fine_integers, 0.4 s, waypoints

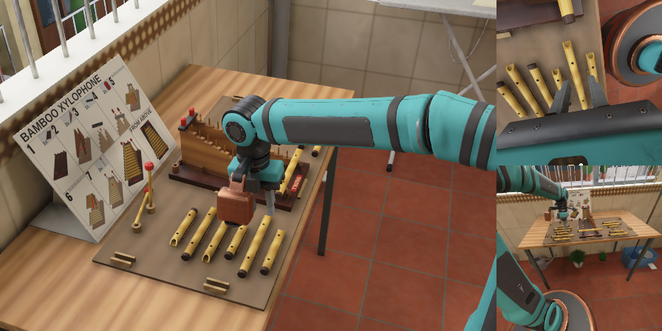R 514 -253 875, -14 2 -99, -97 20 14, 32. Camera 432 609 1646, 10 -79 -60, -99 -13 0
51385,-25264,87506,19181,-23638,-1598,3221

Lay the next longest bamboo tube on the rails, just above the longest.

52326,-21528,84535,19235,-23686,-1670,3221
